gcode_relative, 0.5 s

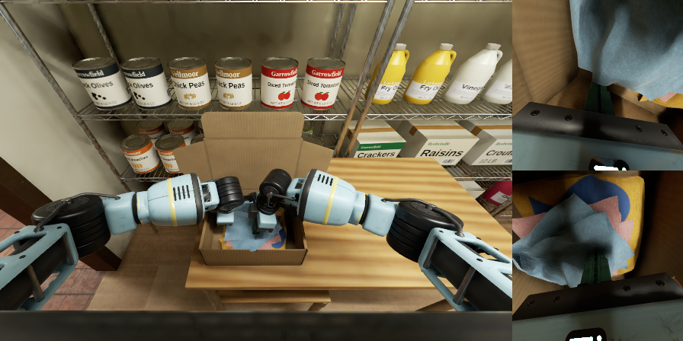R 434 2 852, -6 25 -96, -99 -10 4, 3. L 495 119 846, 30 23 -93, -95 -7 -32, 2. Base. Head 0 44. Camera 103 0 1440, 72 0 -69, 0 -100 0

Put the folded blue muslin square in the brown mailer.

T1 G91 G1 X-5.9 Y-10.1 Z-0.5 A-1.9 B1.5 C0.0 S6.4
T2 G91 G1 X3.3 Y-0.2 Z0.0 A0.5 B-3.3 C-0.9 S3.7
